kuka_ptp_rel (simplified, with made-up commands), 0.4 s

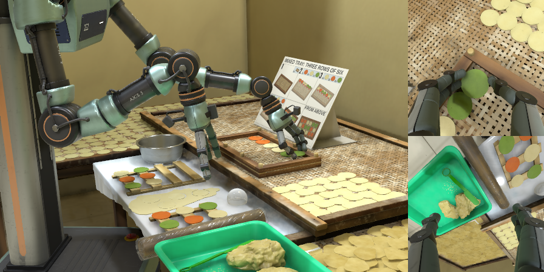R joints 3 6 117 7 -108 -87, 452 -260 228, 20 0 -98, 0 100 0, 126, tips 0 -75 146, 12 74 147, -12 74 147. L joints 30 4 49 16 -52 52, 676 244 96, 48 -14 -87, -46 -88 -11, 43, tips 0 30 145, 12 -26 146, -12 -33 146. Torso joints 497. Base. Camera 600 -1537 653, -12 96 -27, 99 11 -5

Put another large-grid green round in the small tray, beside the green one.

L: PTP_REL {A1 -0.05, A2 -0.07, A3 0.22, A4 -0.13, A5 -0.15, A6 0.12}
L: GRIP(50.9)
L: SET_thumb({thumb_x 0.0, thumb_y 8.1, thumb_z 0.4})
L: SET_index({index_x 0.0, index_y -5.1, index_z 0.0})
L: SET_middle({middle_x 0.0, middle_y -8.7, middle_z 0.4})
